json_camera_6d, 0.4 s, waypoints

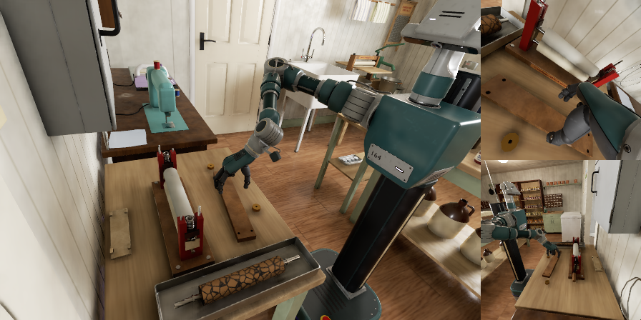R -25 93 816, -10 84 54, -94 9 -32, 77, tips 15 1 124, 24 92 126, 7 93 125, -10 41 66, -21 39 59. Base. Camera 1339, 10 -83 -55
{"arm": {"position": [-0.025, 0.093, 0.816], "rotation": [0.314, 0.541, -0.780, -0.944, 0.089, -0.319], "gripper": 0.077, "thumb": [0.015, 0.001, 0.124], "index": [0.024, 0.092, 0.126], "middle": [0.007, 0.093, 0.125], "ring": [-0.010, 0.041, 0.066], "little": [-0.021, 0.039, 0.059]}, "base": [0.000, 0.000, 0.000]}

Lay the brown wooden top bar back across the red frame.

{"arm": {"position": [-0.028, 0.132, 0.844], "rotation": [0.300, 0.546, -0.782, -0.948, 0.080, -0.308], "gripper": 0.068, "thumb": [0.015, 0.007, 0.124], "index": [0.024, 0.089, 0.126], "middle": [0.007, 0.086, 0.125], "ring": [-0.010, 0.041, 0.065], "little": [-0.022, 0.039, 0.059]}, "base": [0.000, 0.000, 0.000]}
